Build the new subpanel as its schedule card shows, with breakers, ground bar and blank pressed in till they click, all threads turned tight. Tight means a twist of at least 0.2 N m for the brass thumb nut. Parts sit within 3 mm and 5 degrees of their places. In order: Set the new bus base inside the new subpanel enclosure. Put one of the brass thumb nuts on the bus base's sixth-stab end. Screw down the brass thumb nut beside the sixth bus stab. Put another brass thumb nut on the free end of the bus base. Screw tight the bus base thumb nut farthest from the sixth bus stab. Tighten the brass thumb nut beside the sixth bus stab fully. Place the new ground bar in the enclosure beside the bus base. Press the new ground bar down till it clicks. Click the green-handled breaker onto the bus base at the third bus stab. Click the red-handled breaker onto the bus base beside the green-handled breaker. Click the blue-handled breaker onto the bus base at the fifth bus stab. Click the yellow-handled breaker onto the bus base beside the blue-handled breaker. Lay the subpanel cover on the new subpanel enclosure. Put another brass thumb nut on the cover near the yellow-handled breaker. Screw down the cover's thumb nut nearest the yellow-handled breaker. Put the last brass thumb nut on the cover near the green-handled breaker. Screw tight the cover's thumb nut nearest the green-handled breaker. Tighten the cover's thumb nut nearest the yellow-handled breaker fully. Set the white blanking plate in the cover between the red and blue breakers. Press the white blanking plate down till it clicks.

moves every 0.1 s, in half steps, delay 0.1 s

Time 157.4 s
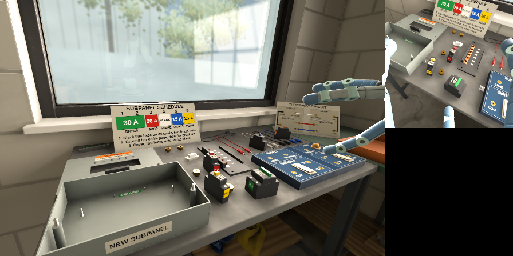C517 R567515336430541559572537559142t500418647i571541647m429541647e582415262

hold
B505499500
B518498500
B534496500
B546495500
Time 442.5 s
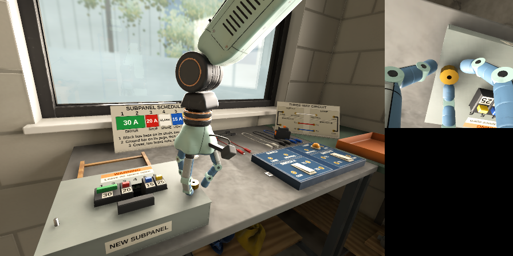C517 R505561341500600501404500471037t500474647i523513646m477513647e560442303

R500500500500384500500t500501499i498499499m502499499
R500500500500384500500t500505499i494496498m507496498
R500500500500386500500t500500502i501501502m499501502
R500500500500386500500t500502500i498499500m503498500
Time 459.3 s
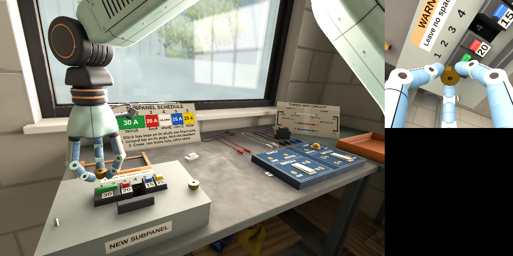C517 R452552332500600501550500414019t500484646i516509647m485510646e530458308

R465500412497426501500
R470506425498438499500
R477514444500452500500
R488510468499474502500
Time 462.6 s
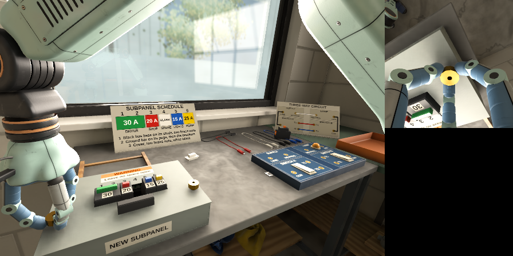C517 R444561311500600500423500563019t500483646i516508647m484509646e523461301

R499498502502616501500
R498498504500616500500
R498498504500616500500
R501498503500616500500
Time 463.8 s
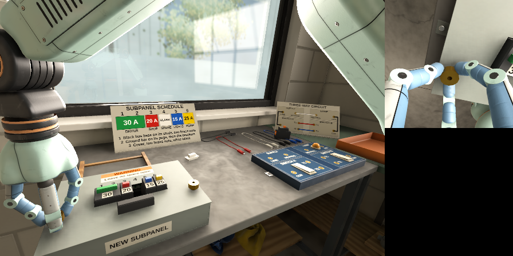C517 R444561312500600500598500521019t500483646i516508647m484509646e522461301

hold
Rt501510496i485493493m511494495
Rt500503499i495498498m504498499
Rt500499500i501500500m499501500
Rt500497500i503502500m498502500
Rt500496499i504503499m496503499
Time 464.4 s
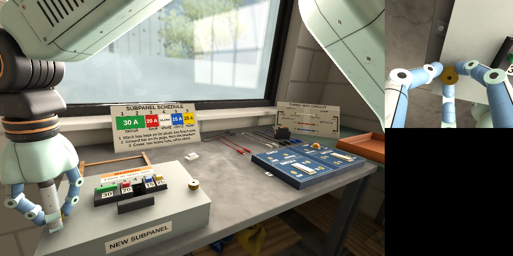C517 R444561312499600500598500520022t500481647i516508647m483509647e523461300

Rt500493499i506504500m493505500
Rt500493499m496503500
Rt500496500i503502500
R500500500500492500500
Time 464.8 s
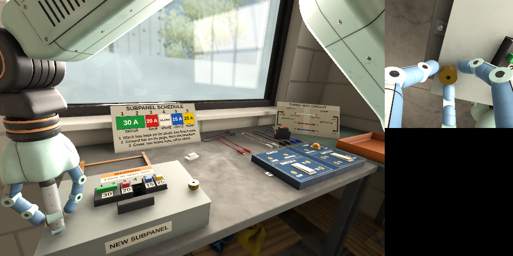C517 R444561312500600500598500521035t500474646i522512647m477513646e523461301

R500500500500452500500t500501500
R500500500500408500500
R500500500500388500500
R500500500500386500500
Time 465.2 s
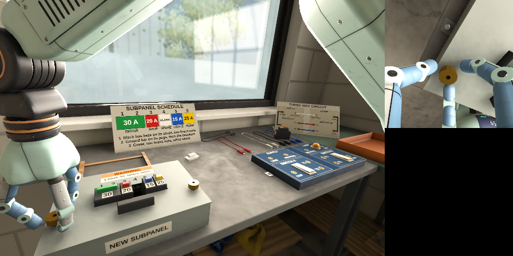C517 R444561312500600500585500553036t500474646i523513646m477513646e523461301

R500500500500384500500
R500500500500384500500
R500500500500386500500
R500500500500386500500
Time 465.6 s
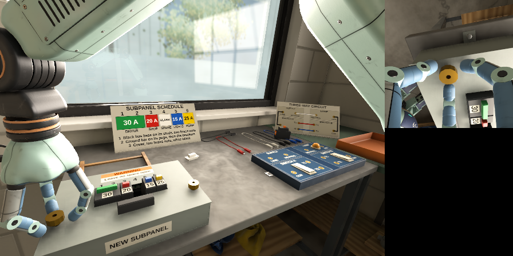C517 R444561312500600500514500599036t500474646i523513646m477513646e523461301

R500500500500384500500
R500500500500386500500
R500500500500386500500
R500500500500386500500
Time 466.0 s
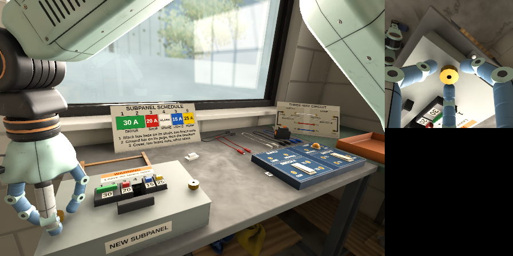C517 R444561312499600500434499575036t500474646i523513646m477513646e523461301

R500500500500386500500
R500500500500386500500
R498500499500386500500
R498500499500384500500
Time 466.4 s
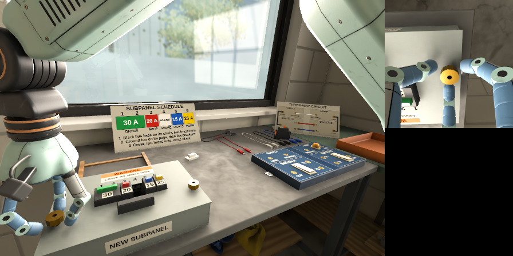C517 R444561312499600500400499499036t500474646i523513646m477513646e523461301

R500500500500386500500
R502500501500384500500t500503500i497499500m503498500
R500500500500386500500t500503499i495498498m504497498
R500500500502384501500t500502500i497499500m502498500
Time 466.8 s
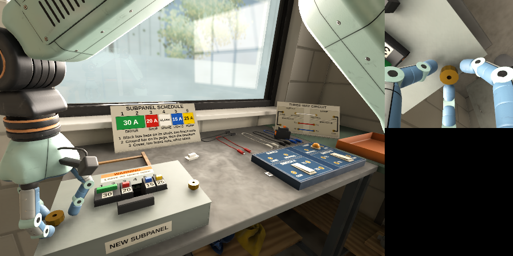C517 R444561312500600500436500423035t500475646i522513646m478513646e523461301

R500500500502384501500t500504499i495497498m505497498
R500500500500386500500t500499501i502501501m498501501
R500500500500386500500t500504499i495497498m505497498
R500500500500386500500t500499501i502501501m498501501
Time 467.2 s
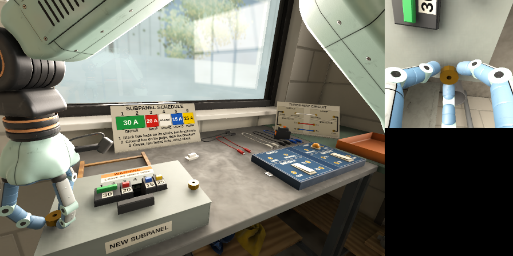C517 R444561312500600500517500402027t500478646i518511645m482510645e523461301

R500500500500386500500
R500500500500394500500t500503501
R500500500500432500500m498501501
Rt500505500
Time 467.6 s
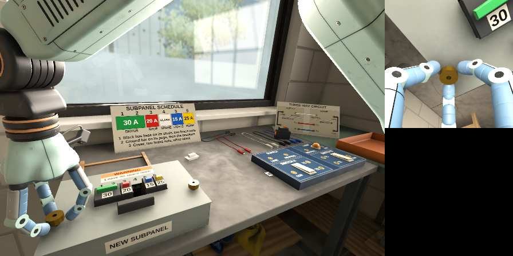C517 R444561312500600500585500447028t500478647i519511646m480511646e523461301

Rt500501499
R500500500500500500500t500504498i496497498m505498498
Rt500508496i490494496m511494495
Rt500513494i485491493m516491492
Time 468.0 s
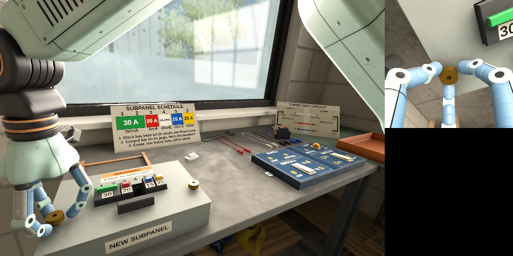C517 R444561312500600500590500456026t500481646i519511646m480511646e523461301

hold
R502500501500508500500t500508496i494496497m508495496
R502500501500548500500t500508497
R500500500500590500500t500509496i493496497
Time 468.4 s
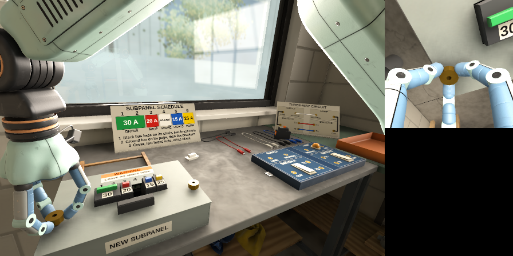C517 R444561312500600500589500454020t500483646i516508645m483510645e522461301

R500500500500612500500t500510495i491495495m510494495
R502500501500616500500t500511494i489494494m511492494
R502500501500616500500t500511495i488494494m512492494
R500498500500614500500
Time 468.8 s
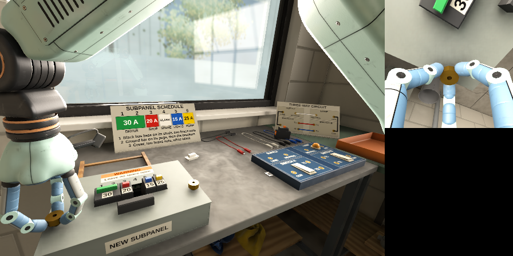C517 R444561312500600500533500405020t500483646i516508644m484510645e523461301

R500498500500614500500
R500500500500616500500
R500500500500614500500
R500500500500616500500
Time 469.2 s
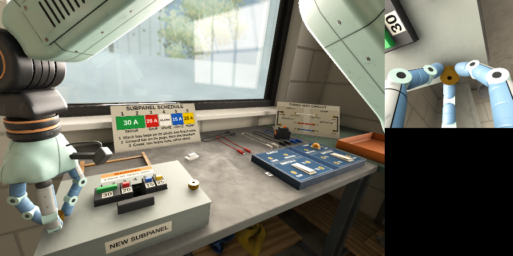C517 R444561312500600500450500413020t500483646i516509645m484510645e523461301

R500500500500616500500
R500500500498616499500m511491494
R498500499498614499500
R500500500500614500500
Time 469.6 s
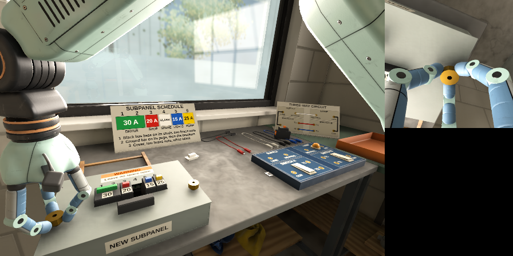C517 R444561312500600500402500483020t500483646i516508645m484510645e523461301

R500500500500614500500
R499500502500616500500
R499500502500616500500
R499500502500616500500
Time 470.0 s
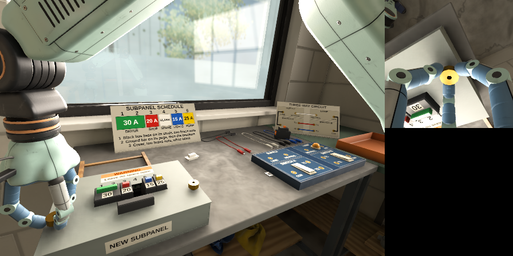C517 R444561312500600500422500563020t500483646i516508645m484509645e523461301

R499500502500616500500
R499500502500614500500
R499500502500616500500
R499500502500614500500
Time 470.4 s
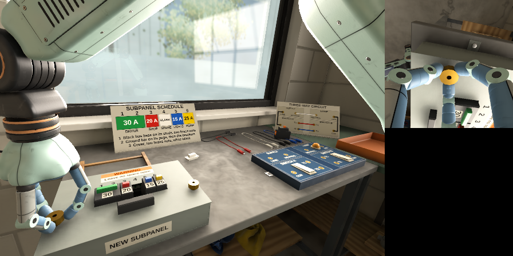C517 R444561312500600500498500600020t500483646i516508645m484509645e523461301

R499500502500614500500
R501500503501616498500
R501500503501614498500
R502500501500608500500
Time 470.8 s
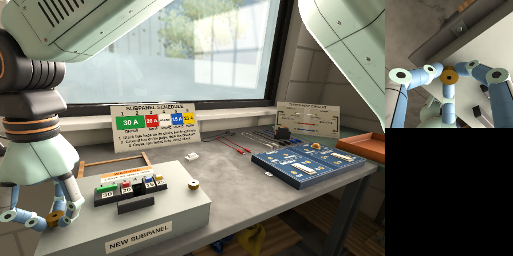C517 R444561312500600500574500567020t500483646i516508645m484509645e523461301

R502500501500568500500
R502500501500526500500
hold
hold
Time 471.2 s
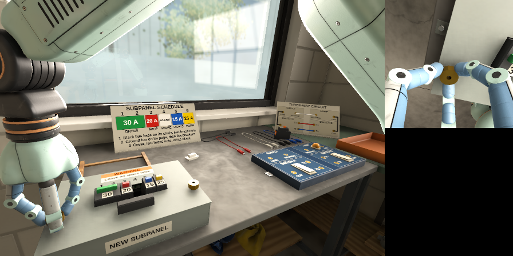C517 R444561312500600500598500521020t500483646i516508645m484509645e523461301

Rt500509496i491496496m508494496
Rt500503499i497499499m503498499
Rt500499500i501501500m499501500
Rt500497500i503502500m497502500
R500500500t500495500i504503500m496502500
Rt500493500i506504501m495503501
Rt500494500i504503501
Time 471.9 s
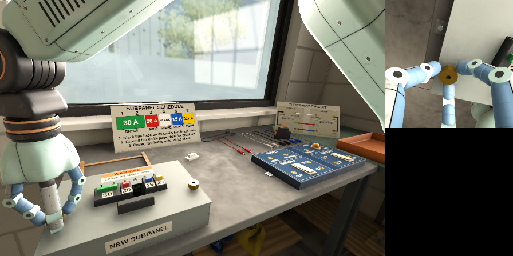C517 R444561312500600500598500521028t500478647i519510645m480511646e523461301

Rt500497500
R500500500500492500500i501501501m499501500
R500500500500452500500i501501501
R500500500500408500500
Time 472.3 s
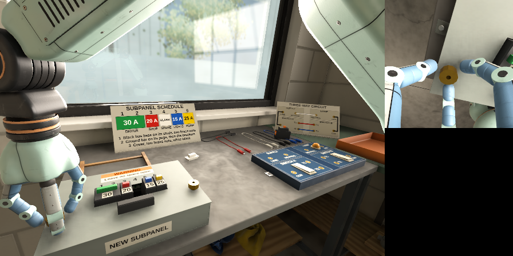C517 R444561312500600500596500527036t500473647i523513646m477513646e523461301

R500500500500388500500
R500500500500386500500
R500500500500386500500
R500500500500386500500
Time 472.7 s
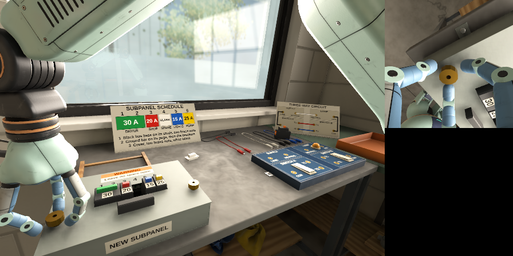C517 R444561312500600500546500589037t500473647i523513647m477513646e523461301

R500500500500384500500
R500500500500384500500
R500500500500386500500
R500500500500386500500
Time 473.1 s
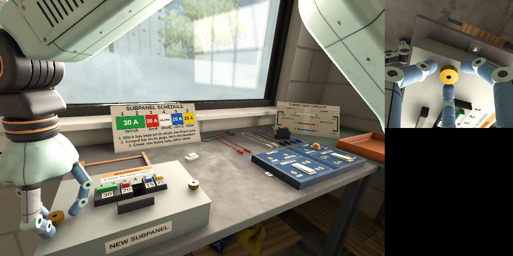C517 R444561312500600501462499592037t500473647i523513647m477513646e523461301

R500500500500384500500
R500500500498384499500
R500500500498386499500
R500500500500386500500
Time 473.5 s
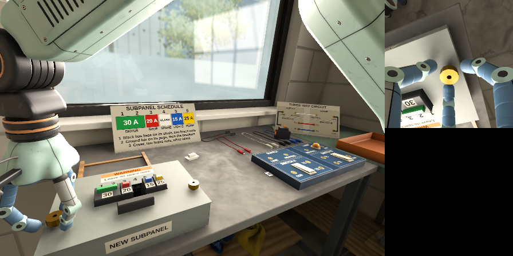C517 R444561312500600500405500531037t500473647i523513647m477513646e523461301

R500500500500386500500
R500500500500386500500
R500500500500384500500
R500500500500384500500t500504500i497498500m503499500
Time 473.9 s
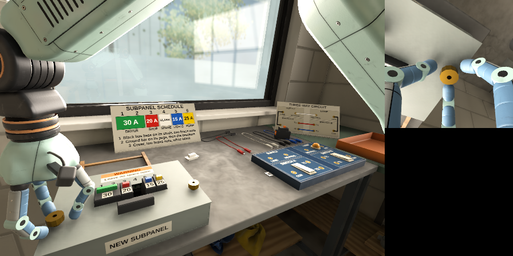C517 R444561312500600500415500448037t500473647i523513647m477513646e523461301

R500500500500386500500t500504499i495497499m504498499
R500500500500386500500t500503500i497499500m502499500
R500500500500386500500t500504499i495497498m505497499
R500500500499386502500t500499500i501500500m499501500
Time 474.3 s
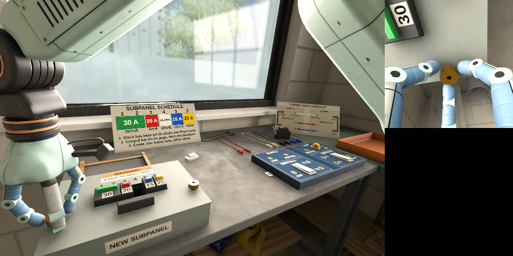C517 R444561312500600500484500401030t500477646i519511646m480511646e523461301

R500500500499384502500t500499501i501500501m500500501
R500500500500384500500t500499501i502501501
R500500500500384500500
R500500500500392500500t500506500i496498500m504498500
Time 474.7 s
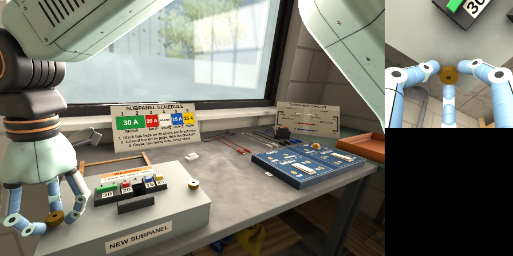C517 R444561312500600500566500424030t500477647i520511647m480511647e523461301

R500500500500434500500m505497500
R500500500500476500500t500506500i496498500
Rt500501500i496498500m500500499
Rt500503498i497498498m504498498
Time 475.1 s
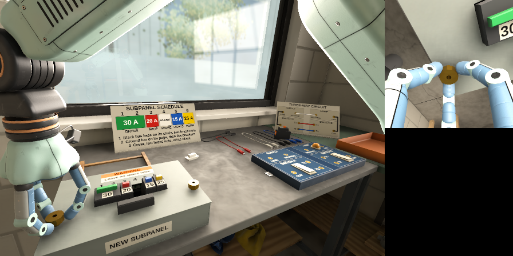C517 R444561312500600500590500457023t500481647i516509647m482510647e523461301

Rt500508496i491495495m511494495
Rt500511495i489493494m514492494
R500500500
R500500500500508500500i490494495
R500500500500548500500m511492494
R500500500500590500500
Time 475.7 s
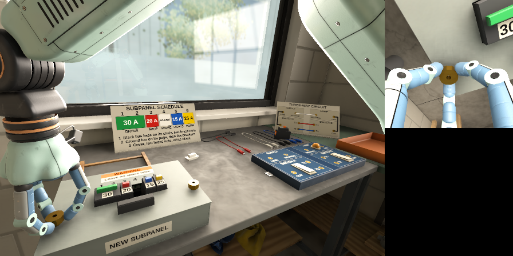C517 R444561312500600500587500450020t500482647i516509646m485510647e523461301

R500500500500610500500i489494494m512491493
R500500500500616500500t500512494i487493493m513490492
R500500500501616498500t500513494i485492492m515489491
R499500502501616498500t500514494
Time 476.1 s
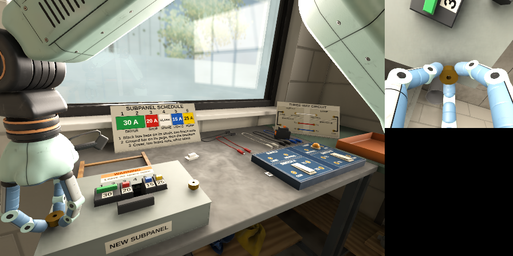C517 R444561312500600500522500403019t500483646i515509646m485510646e523461301

R500500500500614500500
R502500501500614500500t500513494
R500500500500616500500
R500500500500614500500
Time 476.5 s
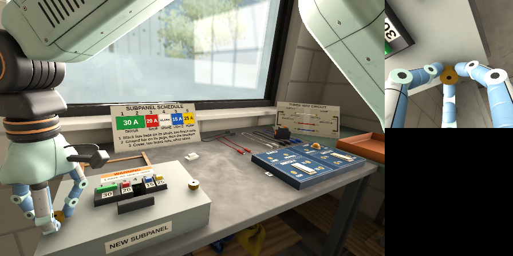C517 R444561312500600500440500420019t500483646i515509646m485510646e523461301

R500500500500614500500
R499500502500616500500
R500500500500614500500
R500500500498614499500
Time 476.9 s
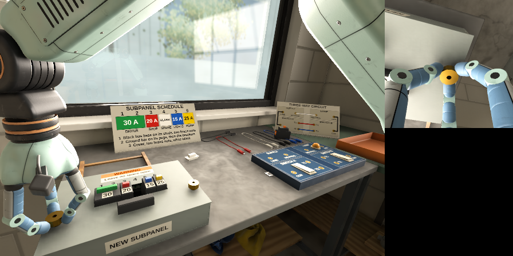C517 R444561312500600501400500493019t500483646i516509646m485510646e523461301

R499500502498614499500
R499500502500614500500
R500500500500616500500m514488492
R500500500500616500500
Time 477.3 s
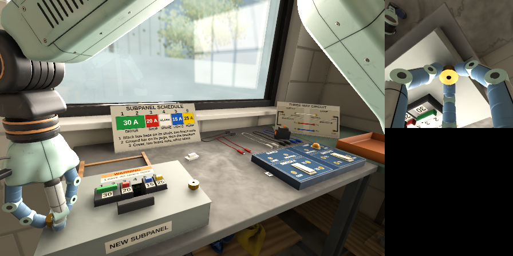C517 R444561312500600500430500571019t500483647i515509646m485510646e522461301

R500500500500614500500
R500500500500614500500
R502500501500616500500
R502500501500616500500
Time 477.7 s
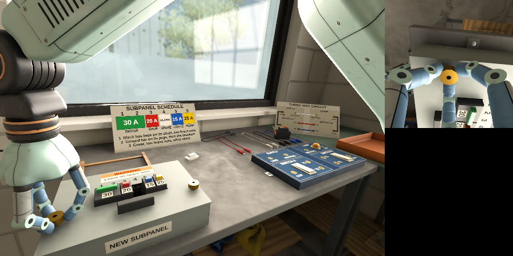C517 R444561312500600500509500600019t500483647i515509646m484509646e523461301

R500500500501614498500
R500500500501616498500
R500500500500614500500
R500500500500608500500
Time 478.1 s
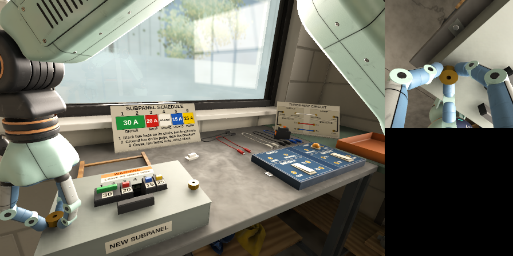C517 R444561312500600500581500558019t500483647i515509646m484509646e522461301

R500500500500568500500
hold
Rt500512495i488493494m512489493
Rt500510496i490494495m510490494
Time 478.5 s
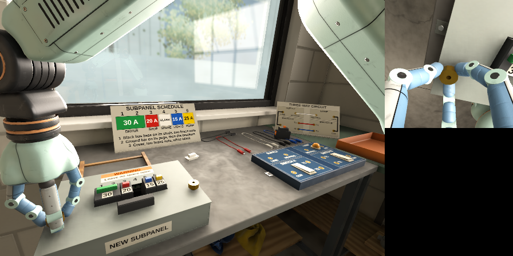C517 R444561312500600500598500521019t500483647i515509646m484509647e523461301

Rt500507497i493495497m507493496
Rt500503499i497498499m503498499
Rt500499500i501501500m500501500
Rt500497500i502502500m498502500
Rt500495500i504502500m496502500
Rt500492499i507504499m494503499
Rt500495500i505502500
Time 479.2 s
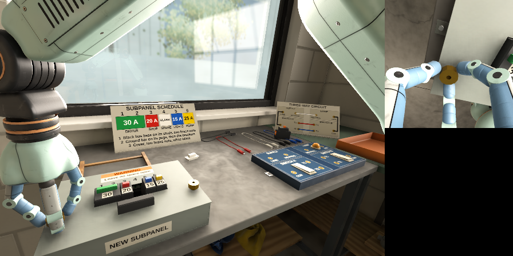C517 R444561312500600500598500521028t500478647i519511646m481511647e523461301

hold
R500500500500494500500
R500500500500454500500m500500501
R500500500500410500500
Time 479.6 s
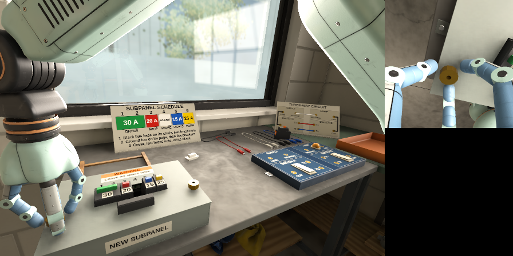C517 R444561312500600500596500527036t500474647i523513646m477513646e523461301

R500500500500388500500
R500500500500386500500
R500500500500386500500
R500500500499384502500
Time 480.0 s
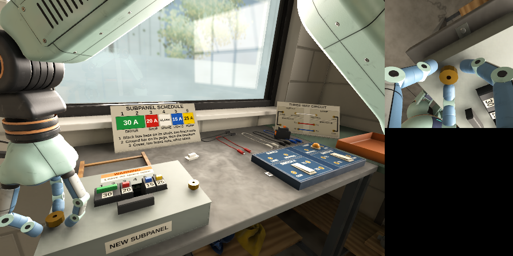C517 R444561312500600500545500589036t500474647i523513646m477513647e522461301

R500500500499386502500
R501500503500386500500
R500500500500384500500
R500500500500384500500
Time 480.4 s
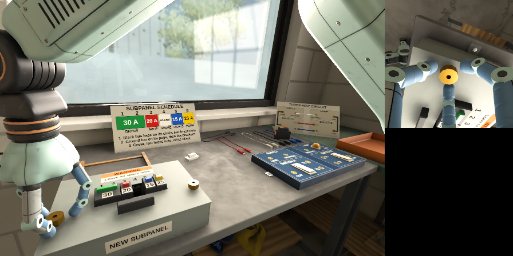C517 R444561312500600500462500592036t500474647i523513646m477513647e523461301

R500500500500386500500
R500500500500386500500
R500500500500386500500
R500500500500386500500
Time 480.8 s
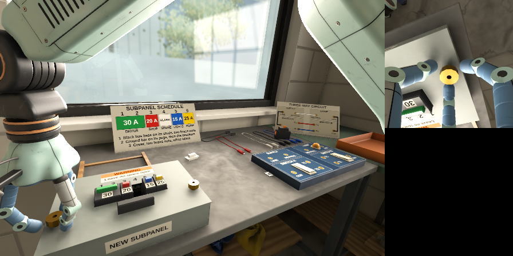C517 R444561312500600500405500531036t500474647i523513646m477513647e523461301

R500500500500386500500
R500500500500384500500
R500500500500384500500
R500500500500386500500t500501499m501499499
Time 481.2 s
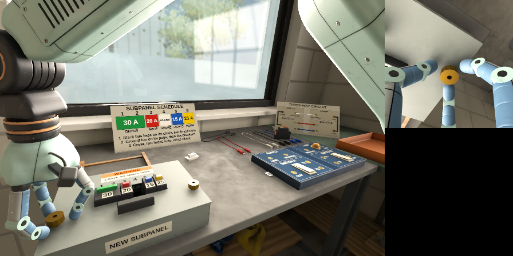C517 R444561312500600500415500447036t500474647i523513646m477513647e523461301

R500500500500388500500t500505498i495498498m506496497
R500500500500388500500t500503500i497499500m502499500
R500500500500384500500t500504499i495497498m505497498
R500500500500384500500t500508497i490494496m510494496
